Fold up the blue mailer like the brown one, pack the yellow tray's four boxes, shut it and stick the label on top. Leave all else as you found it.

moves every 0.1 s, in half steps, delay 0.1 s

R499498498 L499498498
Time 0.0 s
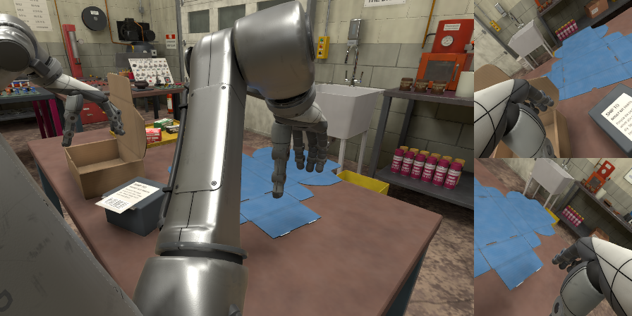C522 R522551354500600500560500580104t509490633i525612635m507613635r489613631e486551266 L415549402500600500440500420104t509510633i525388635m507387635r489387631e345554345

B498497499
B494490496
B488480492
B483470487
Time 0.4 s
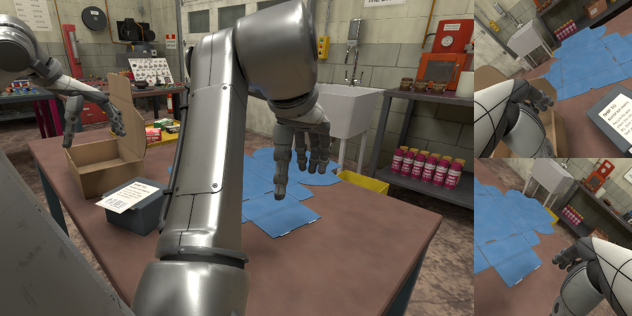C522 R523551351500600499560500580104t509490633i525612635m507613635r489613631e487551264 L417549400500600499440500420104t509510633i525388635m507387635r489387631e346554343

B477461484
B472453481
L501498496 B469448478
B466444476
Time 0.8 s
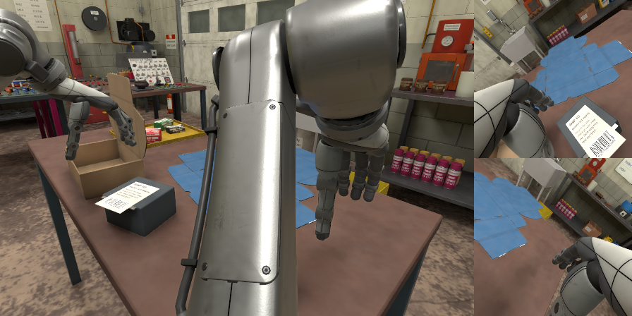C522 R534551325500600500564500577104t509490633i525612635m507613635r489613631e493551243 L431549379500600500436500423104t509510633i525388635m507387635r489387631e356554329

B465443476
B465442476
B466444476
B468448478
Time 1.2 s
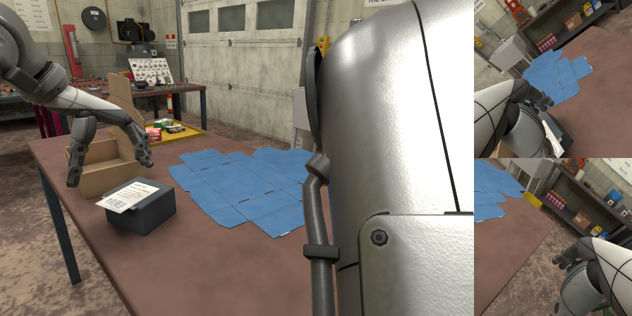C522 R547551289500600500569500572104t509490633i525612635m507613635r489613631e500551211 L448549350500600500431500428104t509510633i525388635m507387635r489387631e369554306

B472453480
B476460483
B481468486
B487477490
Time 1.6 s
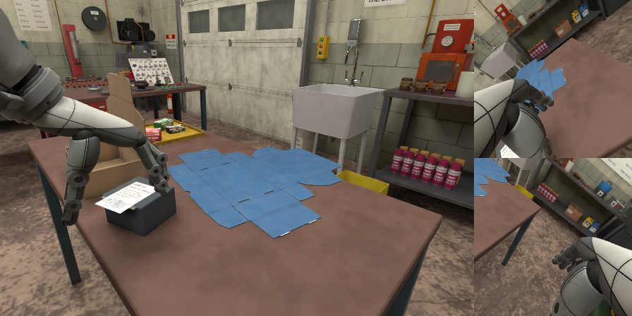C522 R556551260500600500573500568104t509490633i525612635m507613635r489613631e504551183 L460549327500600500427500432104t509510633i525388635m507387635r489387631e379554286

B493488495
B498495500
B500495506
B501490514
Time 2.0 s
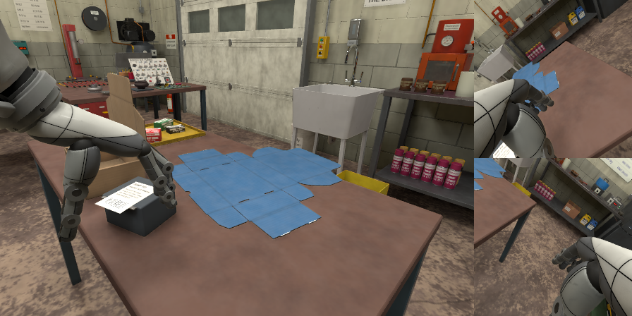C522 R558551254500600500574500567104t509490633i525612635m507613635r489613631e506551175 L462549321500600500426500433104t509510633i525388635m507387635r489387631e382554279

B500484521
B500478528
B501473535
B502468542
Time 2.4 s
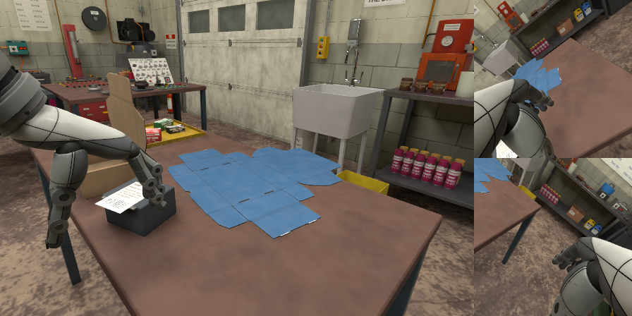C522 R559551257500600500569500572104t509490633i525612635m507613635r489613631e511551175 L459549319500600500431500428104t509510633i525388635m507387635r489387631e383554272

B502463548
B502459554
B502455559
B502450564
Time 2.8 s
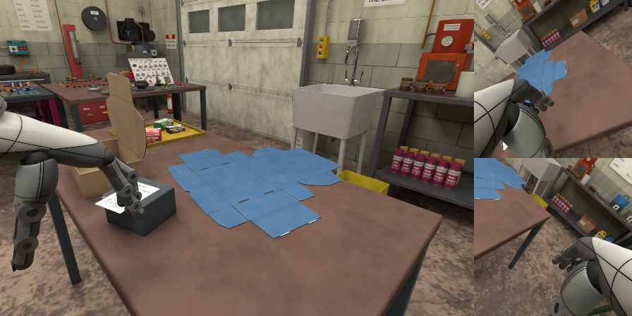C522 R562551266500600500558500581104t509490633i525612635m507613635r489613631e526551177 L454549312500600500442500419104t509510633i525388635m507387635r489387631e385554256

B503446569
B504443574
B505441578
B505438580
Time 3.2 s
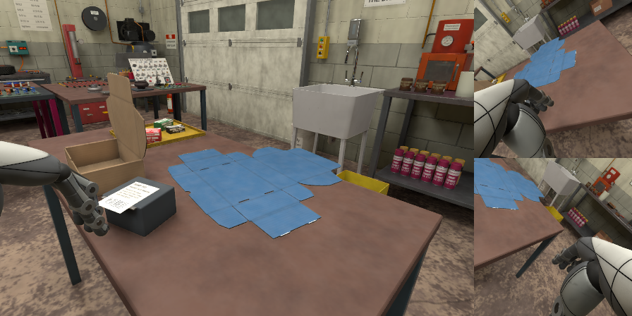C522 R564551278500600500540500592104t509490633i525612635m507613635r489613631e546551183 L449549301500600500460500408104t509510633i525388635m507387635r489387631e392554232

B505436583
B505434585
B505433587
B505433587
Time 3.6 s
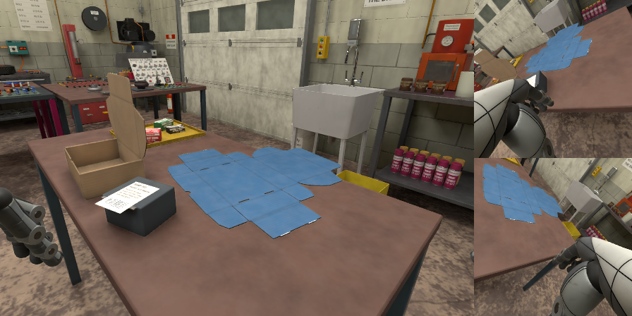C522 R563551292500600500517500599104t509490633i525612635m507613635r489613631e568551196 L446549287500600500483500401104t509510633i525388635m507387635r489387631e407554207

B505433587
B505433587
B505434586
B505436584
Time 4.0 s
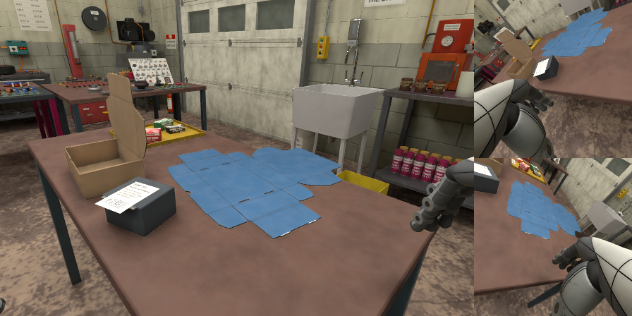C522 R558551307500600500491500600104t509490633i525612635m507613635r489613631e588551215 L447549272500600500509500400104t509510633i525388635m507387635r489387631e429554185

B505437582
B505439579
B504442576
B504445571
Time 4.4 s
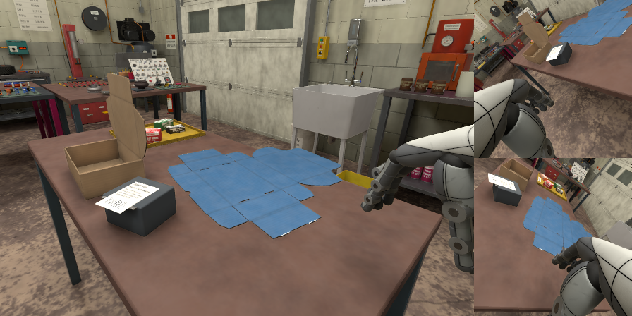C522 R551551319500600500468500595104t509490633i525612635m507613635r489613631e601551237 L450549259500600500532500405104t509510633i525388635m507387635r489387631e454554170

B503448567
R499498498 B503452562
B502457557
B502461551
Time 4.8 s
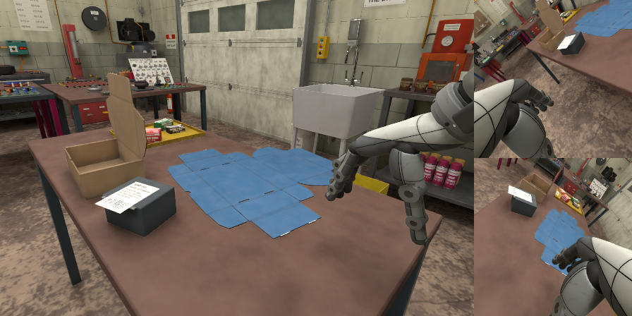C522 R543551327500600500450500587104t509490633i525612635m507613635r489613631e608551257 L456549249500600500550500413104t509510633i525388635m507387635r489387631e478554162

B501465545
B501471538
B501476531
B501481524
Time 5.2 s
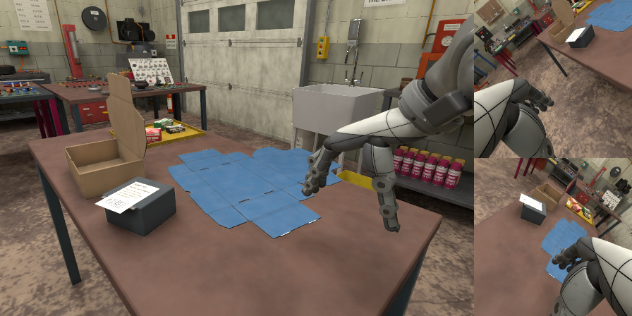C522 R537551332500600500440500580104t509490633i525612635m507613635r489613631e610551271 L460549243500600500560500420104t509510633i525388635m507387635r489387631e494554159

B500486517
B500493510
B500497504
B500495500
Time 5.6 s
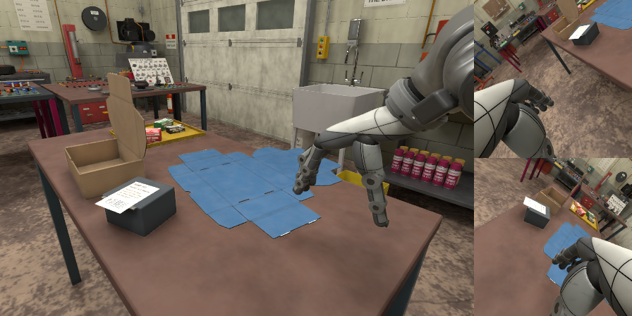C522 R534551333500600500436500577104t509490633i525612635m507613635r489613631e610551277 L462549241500600500564500423104t509510633i525388635m507387635r489387631e501554159

B500489499
B500482500
B500475500
B500468500
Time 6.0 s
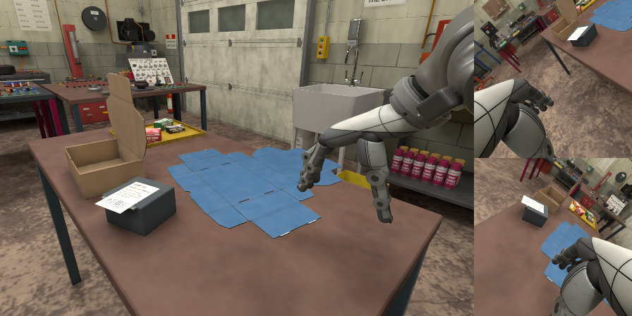C522 R538551336500600500436500577104t509490633i525612635m507613635r489613631e613551280 L465549244500600500564500423104t509510633i525388635m507387635r489387631e504554161

B500461500
B500456500
B500451500
B500446500
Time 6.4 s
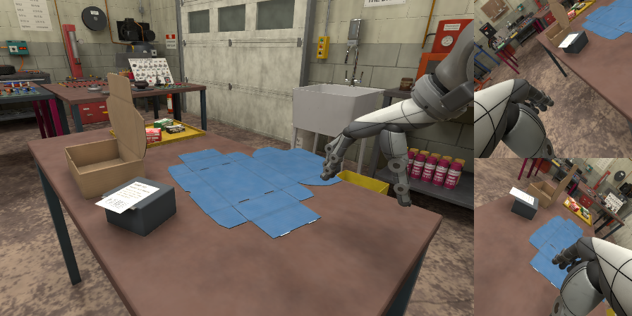C522 R551551347500600500436500577104t509490633i525612635m507613635r489613631e626551290 L479549255500600500564500423104t509510633i525388635m507387635r489387631e516554171

B500440499
B500436499
B500433500
B500430500
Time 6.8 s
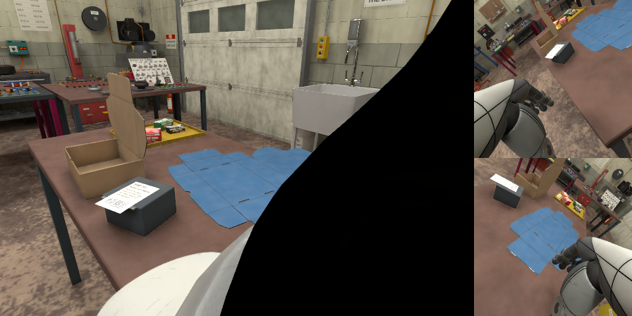C522 R571551363500600500437500577104t509490633i525612635m507613635r489613631e645551305 L499549271500600500563500423104t509510633i525388635m507387635r489387631e535554187

B500428500
B500426499
B500425499
B500424500
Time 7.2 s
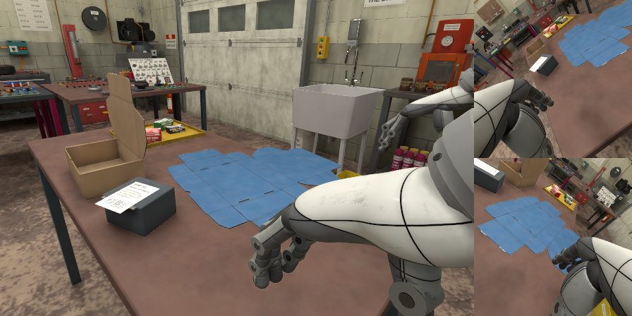C522 R595551383500600500437500577104t509490633i525612635m507613635r489613631e668551324 L522549291500600500563500423104t509510633i525388635m507387635r489387631e558554206

B500425500
B500426500
B500427499
B500429500
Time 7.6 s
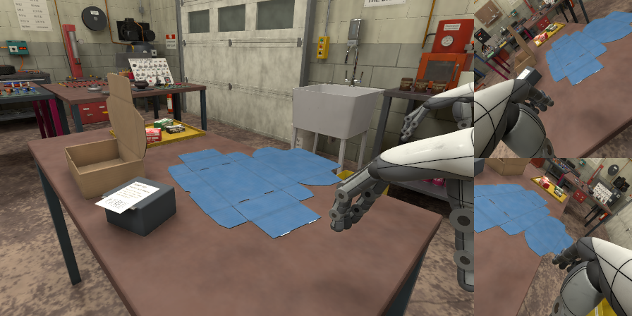C522 R620551403500600500437500577104t509490633i525612635m507613635r489613631e693551344 L547549311500600500563500423104t509510633i525388635m507387635r489387631e582554226

B500432500
B500435500
B500439499
B500444500
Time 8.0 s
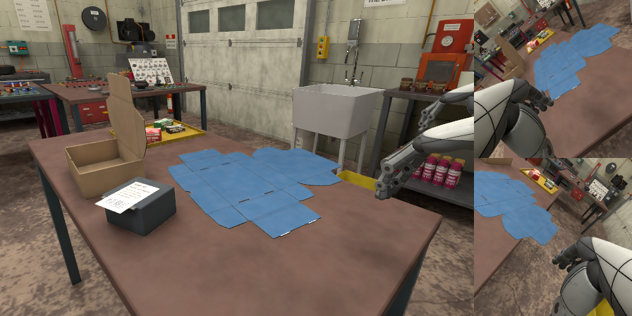C522 R642551421500600500437500577104t509490633i525612635m507613635r489613631e715551363 L569549329500600500563500423104t509510633i525388635m507387635r489387631e605554245

B500449500
B500454500
B500460499
B500466500
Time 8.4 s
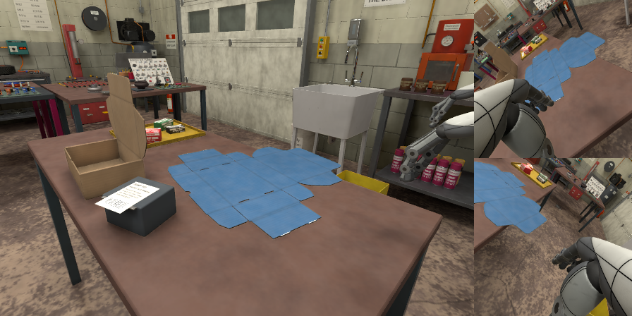C522 R658551434500600500437500577104t509490633i525612635m507613635r489613631e732551377 L585549343500600500563500423104t509510633i525388635m507387635r489387631e622554259

B500472500
B500478500
B499485500
B499493500
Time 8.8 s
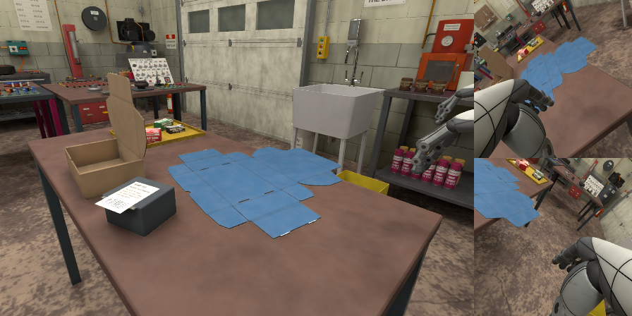C522 R667551441500600500437500578104t509490633i525612635m507613635r489613631e742551385 L594549350500600500563500422104t509510633i525388635m507387635r489387631e631554267

B500497502
B501495506
B500490513
B500485521
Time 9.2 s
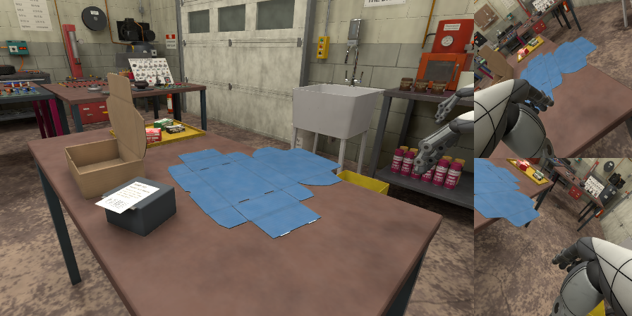C522 R666551442500600500436500577104t509490633i525612635m507613635r489613631e743551386 L594549349500600500564500423104t509510633i525388635m507387635r489387631e634554268

B500480528
B501475534
B501470540
B502466546
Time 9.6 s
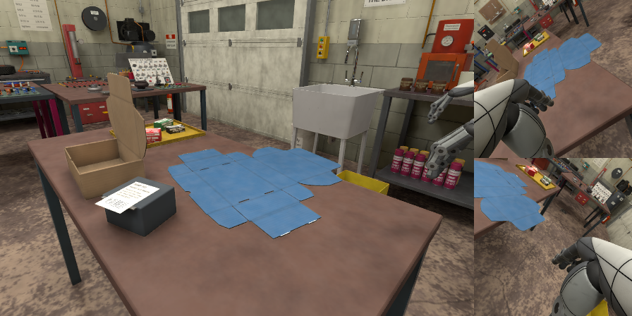C522 R662551444500600500430500571104t509490633i525612635m507613635r489613631e743551394 L598549345500600500570500429104t509510633i525388635m507387635r489387631e643554267

B502462552
B502458558
B502454563
B503450568
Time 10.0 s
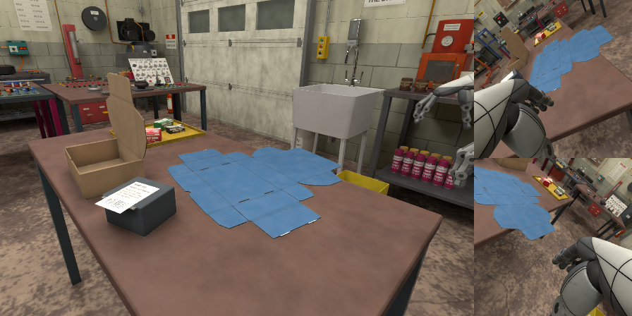C522 R652551446500600500419500559104t509490633i525612635m507613635r489613631e740551409 L605549339500600500581500441104t509510633i525388635m507387635r489387631e660554269

B504447572
B504445576
B504442579
B504440582
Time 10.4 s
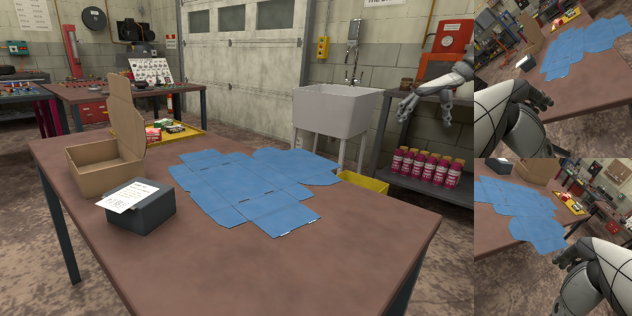C522 R639551447500600500408500540104t509490633i525612635m507613635r489613631e733551429 L616549333500600500592500460104t509510633i525388635m507387635r489387631e684554276

B505439584
B505437586
B505436587
B505436587
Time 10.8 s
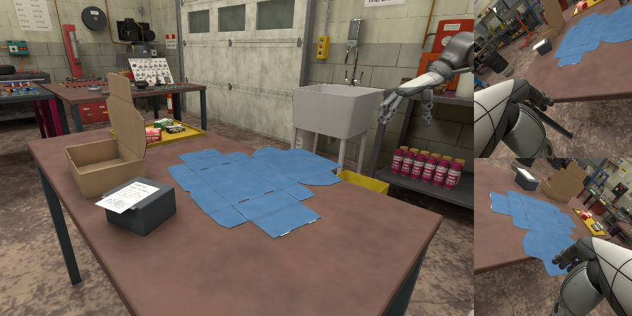C522 R624551445500600500401500517104t509490633i525612635m507613635r489613631e720551451 L630549328500600500599500483104t509510633i525388635m507387635r489387631e709554289

B505437587
B505437587
B505437586
B505438584
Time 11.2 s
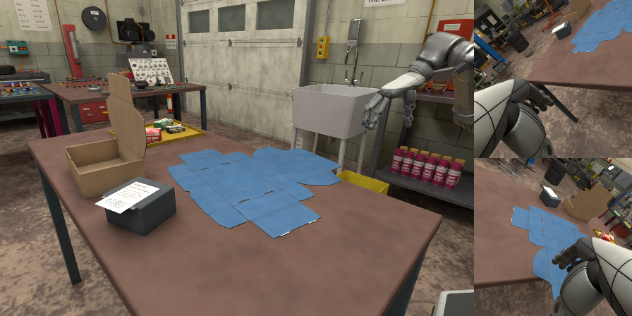C522 R609551439500600500400500491104t509490633i525612635m507613635r489613631e701551468 L645549327500600500600500509104t509510633i525388635m507387635r489387631e732554310

B505440582
B504442580
B504444576
B503447572
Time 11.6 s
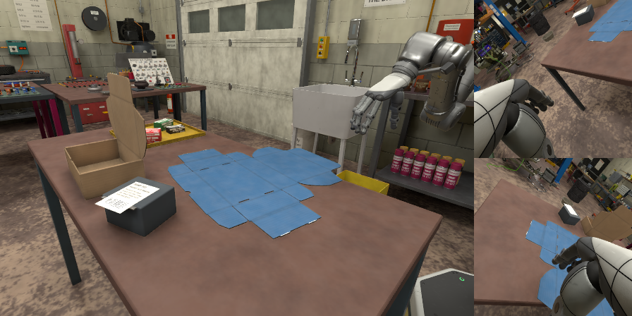C522 R597551430500600500405500468104t509490633i525612635m507613635r489613631e679551480 L658549330500600500595500532104t509510633i525388635m507387635r489387631e747554334

B503450568
B503454564
B503457559
B502461553
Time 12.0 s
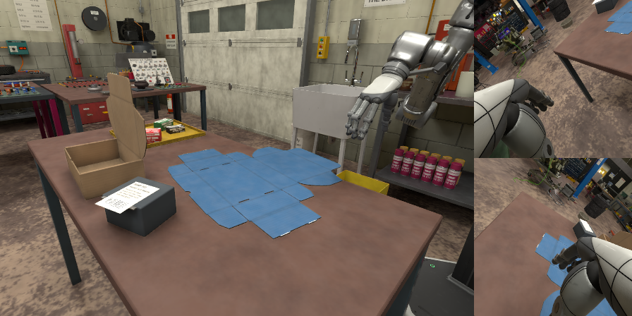C522 R590551421500600500414500450104t509490633i525612635m507613635r489613631e659551486 L669549334500600500586500550104t509510633i525388635m507387635r489387631e755554357

B501466547
B501470541
B501475535
B501479528
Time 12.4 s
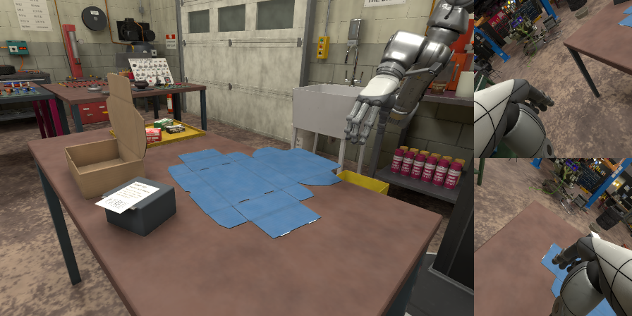C522 R585551414500600500421500439104t509490633i525612635m507613635r489613631e645551488 L675549339500600500579500561104t509510633i525388635m507387635r489387631e758554373

B500485521
B500489514
B500495508
B501496502
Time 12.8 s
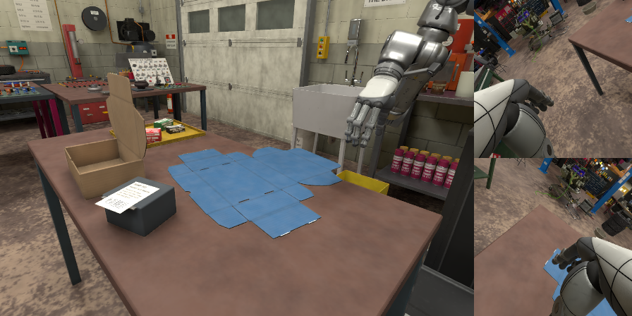C522 R584551410500600500425500434104t509490633i525612635m507613635r489613631e638551488 L678549341500600500575500566104t509510633i525388635m507387635r489387631e759554381

B503491497
B507481494
B510472492
B513463490
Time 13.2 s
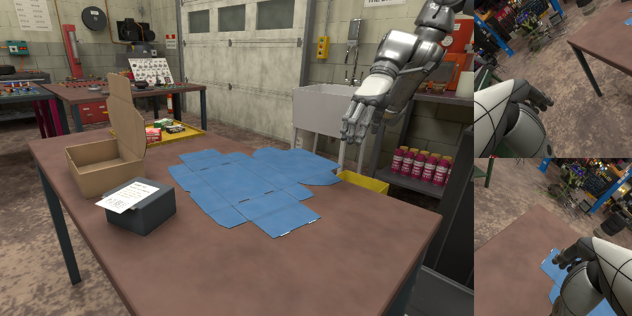C522 R580550413500600501424500435104t509490633i525612635m507613635r489613631e634551490 L673549343500600500576500565104t509510633i525388635m507387635r489387631e755554383

B516454488
B518447487
B520442485
B522439483
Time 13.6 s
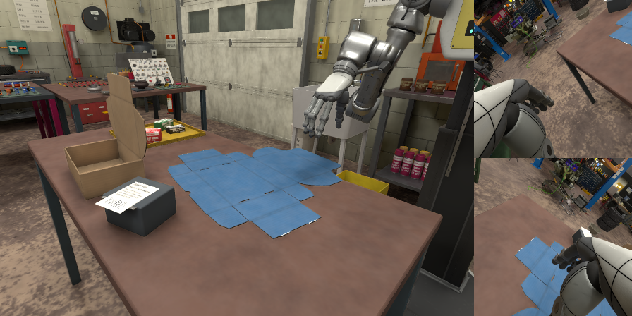C522 R559551430500600500422500438104t509490633i525612635m507613635r489613631e619551503 L650549356500600500578500562104t509510633i525388635m507387635r489387631e735554392

B523435482
B523433482
B523433482
B522435483
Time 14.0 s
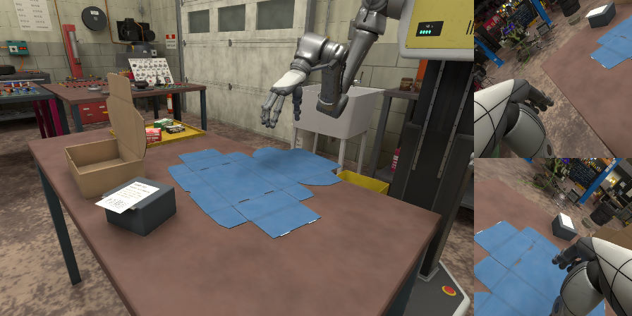C522 R533551453500600500419500442104t509490633i525612635m507613635r489613631e596551522 L620549374500600500581500558104t509510633i525388635m507387635r489387631e708554405

B521438484
B520441484
B519446485
B516454487
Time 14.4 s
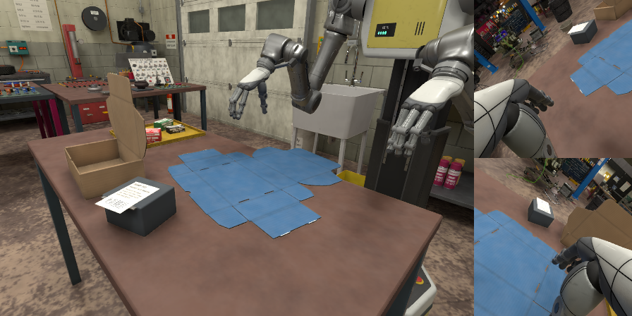C522 R509551476500600500416500446104t509490633i525612635m507613635r489613631e576551543 L592549393500600500584500554104t509510633i525388635m507387635r489387631e681554420

B514461490
B511470492
B508479495
B504489497
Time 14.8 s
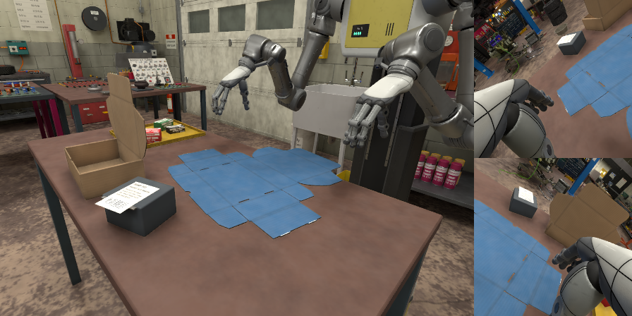C522 R496551490500600500414500448104t509490633i525612635m507613635r489613631e563551556 L576549405500600500586500552104t509510633i525388635m507387635r489387631e665554430

hold
hold
hold
hold
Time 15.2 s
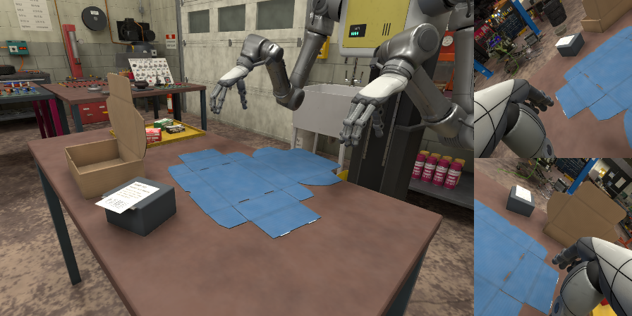C522 R495551491500600500414500449104t509490633i525612635m507613635r489613631e561551558 L575549406500600500586500551104t509510633i525388635m507387635r489387631e662554432

hold
hold
hold
hold
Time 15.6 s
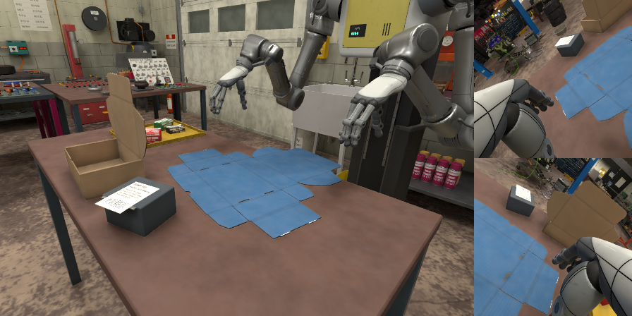C522 R494551491500600500414500449104t509490633i525612635m507613635r489613631e561551558 L575549406500600500586500551104t509510633i525388635m507387635r489387631e662554432

B501499500
B506493502
B516482504
B523473506
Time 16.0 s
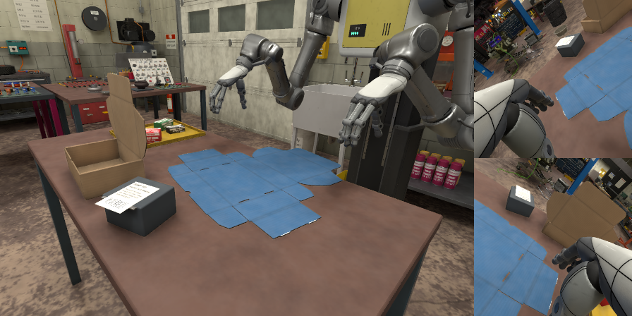C522 R493550491500600500414500448104t509490633i525612635m507613635r489613631e560551559 L574549406500600500586500552104t509510633i525388635m507387635r489387631e661554433

B524472506
B517480505
hold
hold
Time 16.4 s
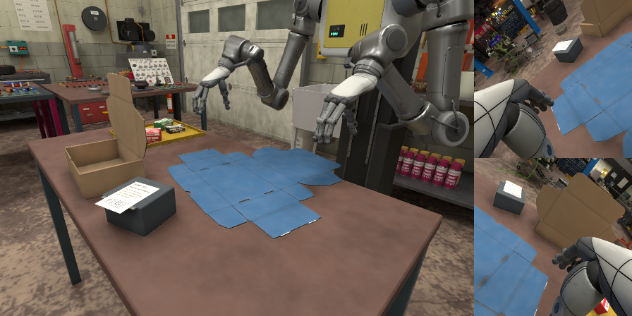C522 R478552494501600500415501447104t509490633i525612635m507613635r489613631e546551562 L560549410501600500585499553104t509510633i525388635m507387635r489387631e649554437

hold
hold
hold
hold
